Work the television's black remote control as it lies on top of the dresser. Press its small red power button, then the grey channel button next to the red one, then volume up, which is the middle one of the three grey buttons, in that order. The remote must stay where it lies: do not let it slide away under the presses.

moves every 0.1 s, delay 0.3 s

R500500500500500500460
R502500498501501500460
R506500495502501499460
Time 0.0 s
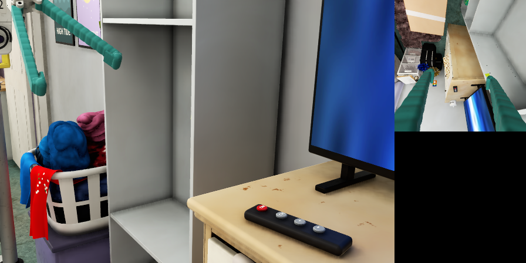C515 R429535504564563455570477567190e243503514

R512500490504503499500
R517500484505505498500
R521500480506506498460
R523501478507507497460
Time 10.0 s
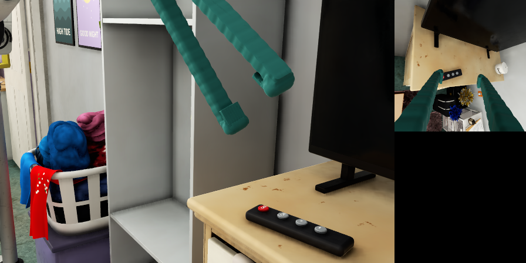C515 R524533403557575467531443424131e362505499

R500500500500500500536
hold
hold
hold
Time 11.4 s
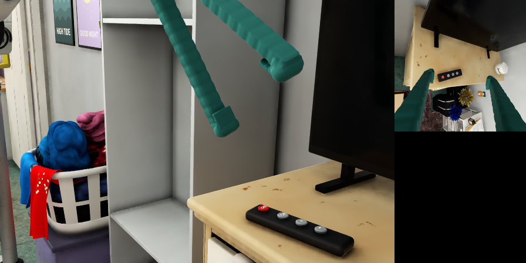C515 R524533403557575467531443424190e362505498

done
